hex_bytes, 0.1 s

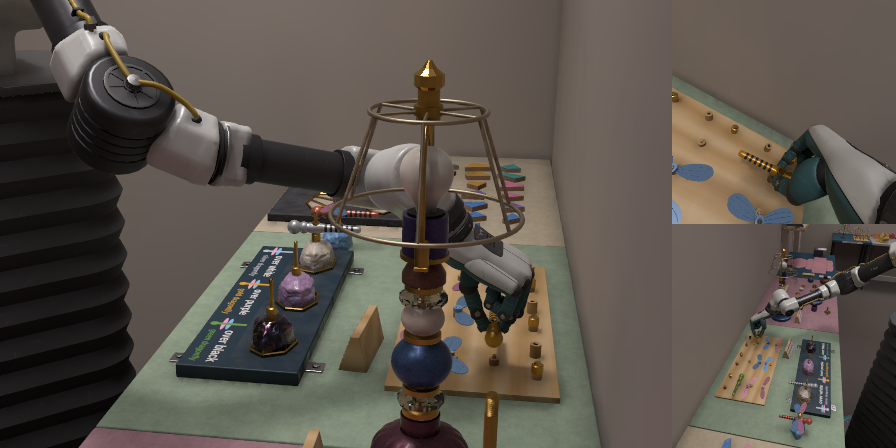R 190 462 1059, 4 98 20, 99 0 -17, 2, tips 15 34 124, 16 56 125, 7 45 63, -10 43 56, -22 41 51. Base. Camera 526, 0 30 95, 100 0 0

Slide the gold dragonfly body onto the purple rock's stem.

8097FF7FE800800800FFF8008008008008008008008008008008008008008008008848B27CC
